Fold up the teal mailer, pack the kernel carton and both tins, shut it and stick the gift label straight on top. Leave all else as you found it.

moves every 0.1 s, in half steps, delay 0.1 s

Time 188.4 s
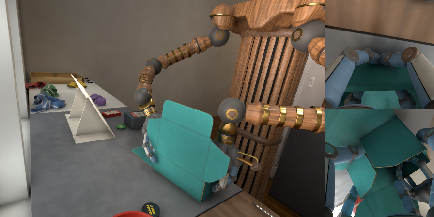C517 R519601426549570448547428449093t500447679i595503679m500560679r422500679e489525564 L560608389499600498500498400014t500510673i510500672m498477672r477499671e661521365

L500506506
L498506506t500485490i476500483m507510494r510507494
L498508506i476500482m507511493r511507493
Lt500483487i474499479m508512493r511508493
Li473499479m508511494r511508494
Lt500482487i474499480
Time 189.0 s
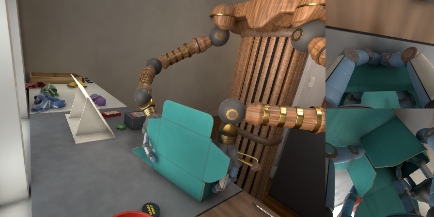C517 R519601426549570448548428449093t500447679i595503679m500560679r422501680e489525564 L560608388499600498500498400013t500510673i510500672m499478671r478500671e661521365

Lm508510495r510508495
Lt500482486i474499479
L498510508496500496500
L496512508492500492500i473499478m509509496r509509496
L494512510490500490500t500486490i476500483m501516490r515501490
L494514510492500490500
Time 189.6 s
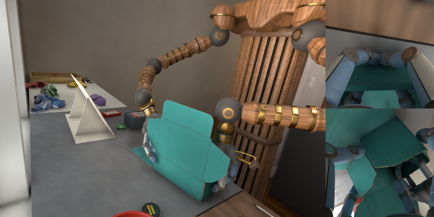C517 R519601426549570448548428449093t500447679i595503679m500560679r422501680e489525564 L560608388503600495500495400013t500510673i510500672m499478671r478499671e658521365

L494516510494500492500
L496516510496500496500
L496516510
Lm504513492r513503493
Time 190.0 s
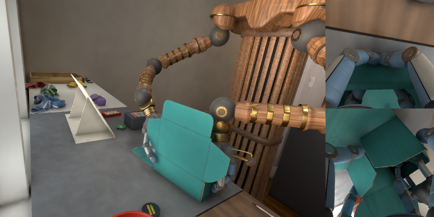C517 R519601426549570448548428449093t500447679i595503679m500560679r422501680e489525564 L560609388507599490500490400011t500510673i510500672m496480670r479497670e653520364

hold
hold
L498512508502500504500t500489493i483500488m503509495r509502495
L500510508506500512500t500497498i495500497m501503499r503501499
L502506508508502514500t500501500i501500500m500499500r499500500
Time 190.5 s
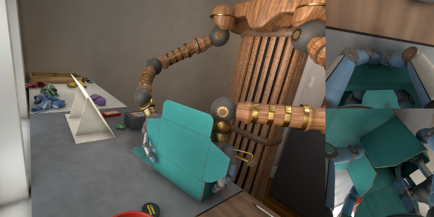C517 R519601426549570448548428449093t500447679i595503679m500560679r422501680e490525564 L560609388505599491500491400010t500510673i510500672m496480670r480497670e654520365

L502502508508502514500t500501500m500498500r498501500
L502502508t500501499i501499500m500497500r497500500
L500502506502500504500
L500500506
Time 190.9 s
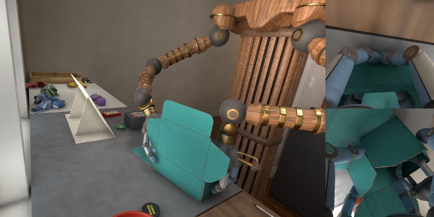C517 R519601426549570448547428449093t500447679i595503679m500560679r422501680e489525564 L560609389497600496500496400015t500513674i512501672m495478669r477497670e662522366

L500500506m502499501
Lr500501500
hold
Lt500498499i500497499
Lr501501500
Lm502500500
Lt500497499i499497500
hold
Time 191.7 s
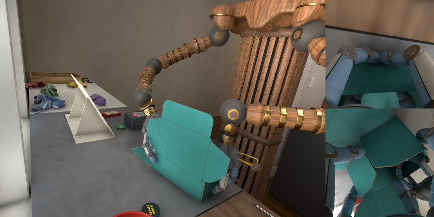C517 R519601426549570448548428449093t500447679i595503679m500560679r422501680e489525564 L560609389496600496500496400017t500514673i513501672m496477670r476497670e662522366

Li498497500m502501500
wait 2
L500496504
L500492504i498497499
L500488504t500497498m501501499e492490494
L500486504
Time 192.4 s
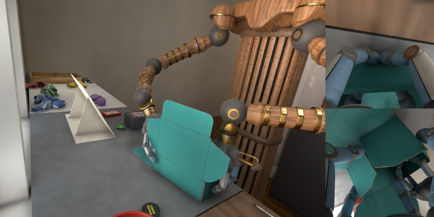C517 R519601426549570448548428449093t500447679i595503679m500560679r422501680e489525564 L560609389496600496500496400017t500514673i513500673m496476671r476497670e662522366

Rt500497500i500500499r501498499 L500486504
Rt500495499r501498498 L500486504i497497498m501502498
Rt500493499i499500499r501498498
Rt500492499i498500500 Lm501503498r502502499
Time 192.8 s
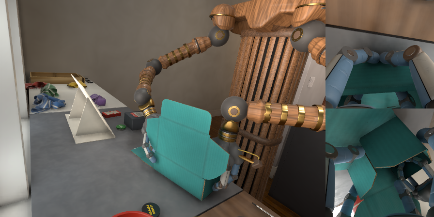C517 R519601426549569447547428449092t500448679i596503678m500560679r422499679e490526565 L560607389496600496500496400017t500513673i513500673m496476671r476497670e662520365

Rt500491501r501501500 Li497498498
Rt500491502i497500501r502503501
Lt500497498
L498498502t500502499i501498499m501499500r497502500
L500504502t500516502i516498503m503488505r485503505
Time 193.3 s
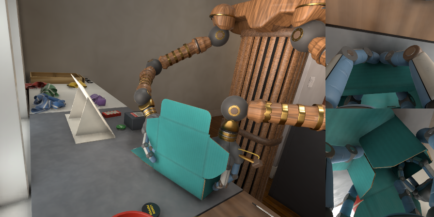C517 R519601426549569447546427449095t500446677i595502678m500560679r423499678e490526565 L560606389496600496500496400017t500513673i513500673m496476670r476497670e662520365

L502508500t500522504i522498505m505481508r478504508
Rt500500502i500501501r500500501 L504510500t500521505i524499505m505477508r477504508
Rt500501503 L504508500t500509504i512501504m505480506r490501504
Rt500502504r500499501 L504504500i504502502m504485503r499499501
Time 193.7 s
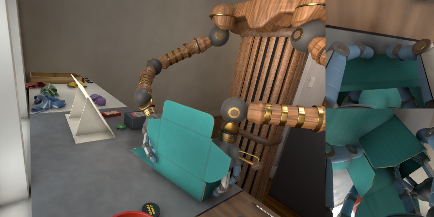C517 R519601426549569447547428449095t500445677i596502678m500560679r422500679e490525564 L560608389496600496500496400054t500533677i532498677m500459677r457501677e663520365

Ri498500501r501498501 L504500498i499502501m503491502r504499500
Rt500497502i495500501r502498500 Lm501496501r505499500
Rt500493499i494499500r503498499 Lm499504499
Rt500489498i494498500r504499499 Lm497509498r504500500
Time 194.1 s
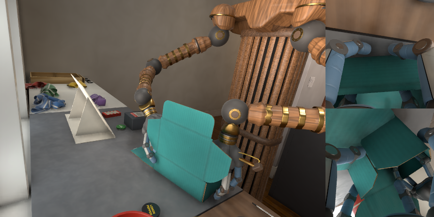C517 R519601426549569448547428449091t500450681i597503679m500560679r422499680e490525564 L561609389496600496500496400071t500536679i536500679m503445681r455500679e663521365

Lm497510498r504500500
Lm498508499r504500500
Rt500499502i499501501r501503500 Lm500506500
Rr501505500 Lm500505500
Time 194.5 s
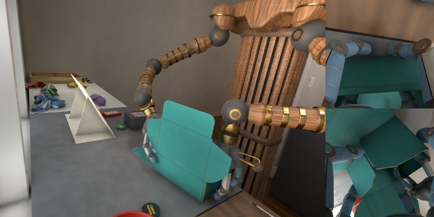C517 R519601426549569447547428449095t500446677i596502678m500560679r422497679e490525564 L561609388496600496500496400062t500536679i536500679m500454679r458500679e663521365

Rt500499503i498502501r502506500 Lm500504500r502500499
Rt500497503i496501501 Lm500504499r501500499
Rt500494502i495500501r503502501 L500498504r499500500
Rt500491501i494498501r504498501
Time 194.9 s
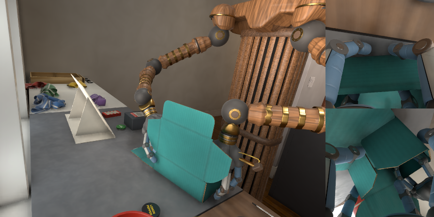C517 R519602426549570448547428449092t500449680i596504679m500560679r422503679e490525564 L561609389496600496500496400058t500536679i536500679m500458679r460500679e663521365

hold
Lr501500500
Lr502500500
L504492502498498494500m501502499r503500500
L506482504496496486500r504500500
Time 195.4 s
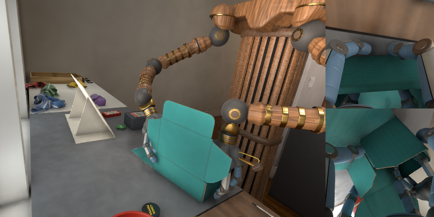C517 R519601426549569447547428449093t500447679i596503679m500560679r422501679e490525564 L561609389496600496500496400058t500536679i536500679m499458679r459500679e663521365

L504476504492496482500m502501500
L504476500486498482500
L506482496484498482500m501499500r503501499
L508488496484500482500r504502499
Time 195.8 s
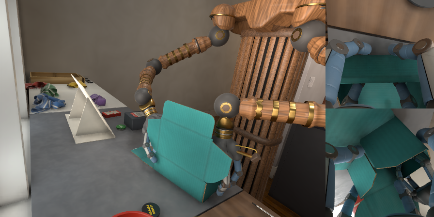C517 R519601426549569447547428449093t500447679i596503679m500560679r422501679e490525564 L562605389507599490502490401057t500536679i536500679m500459679r461499680e654517363

L508492496488500486500
L508498494
Lr506504498
Lm501502500r506505498
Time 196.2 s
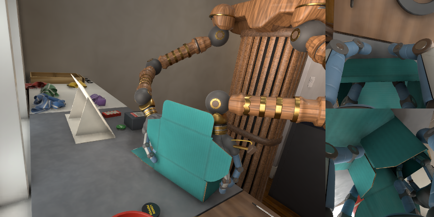C517 R519601426549569447547428449093t500447679i596503679m500560679r422501680e490525564 L563603388516597482501482402059t500536679i536500679m500456679r461497680e647515362

Lr507506498
Lr507506497
Lm501503499r507507497
L504502498r508507497
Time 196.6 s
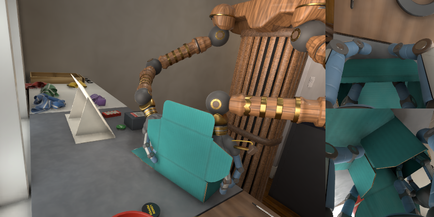C517 R519601426549569447547428449093t500447679i595503679m500560679r422501680e490525564 L563603388516597482500482402059t500536679i536500679m500457679r461497680e647515362

L506508498
L506512496m501502500r508507497
L506514496
L506514496r508507497
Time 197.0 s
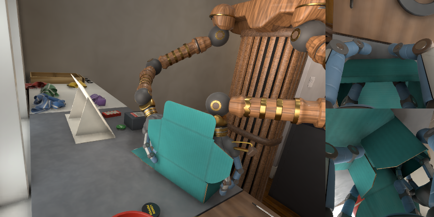C517 R519601426549569447547428450093t500447679i595503679m500560679r422502680e490526564 L563605388516597482500482402058t500536679i536500679m500458679r462499679e647516362

L506516496
L506514496m501500500
Lm500499500r507506499
hold
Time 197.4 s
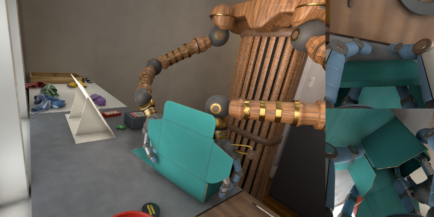C517 R519601426549569447547428450093t500447679i595503679m500560679r422502680e490526564 L563607387516597482500482402057t500536679i536500679m500459679r464500678e648517363

Lm500499500r506506499
Lt500503500i502500500m500497500r503506499
L504498498502498500500t500508500i508500500m500491500r497507499
L500488500506498502500t500513500i513500500m500486500r489507499
L498480502504498508500t500514500i515500500m500485500r483506499
